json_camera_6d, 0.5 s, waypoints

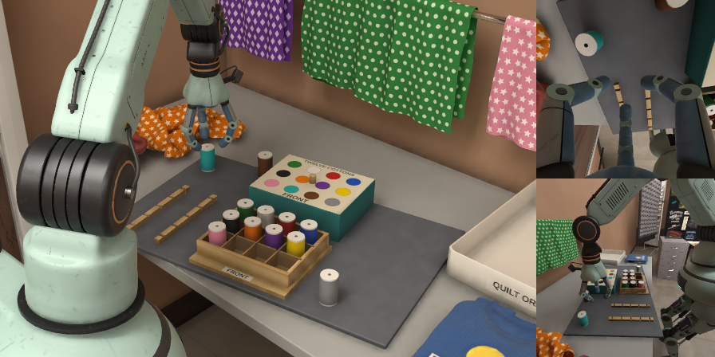R -125 -81 1535, 0 87 50, 30 48 -83, 44, tips 0 -30 146, 26 15 146, -25 15 147. Base. Camera 1603, 0 -86 -50
{"arm": {"position": [-0.125, -0.081, 1.535], "rotation": [0.953, -0.151, 0.264, 0.304, 0.476, -0.825], "gripper": 0.044, "thumb": [0.000, -0.030, 0.146], "index": [0.026, 0.015, 0.146], "middle": [-0.025, 0.015, 0.147]}, "base": [0.000, 0.000, 0.000]}

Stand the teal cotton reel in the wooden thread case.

{"arm": {"position": [-0.134, -0.098, 1.612], "rotation": [0.959, -0.144, 0.244, 0.284, 0.490, -0.824], "gripper": 0.043, "thumb": [0.000, -0.030, 0.146], "index": [0.026, 0.015, 0.146], "middle": [-0.025, 0.015, 0.147]}, "base": [0.000, 0.000, 0.000]}
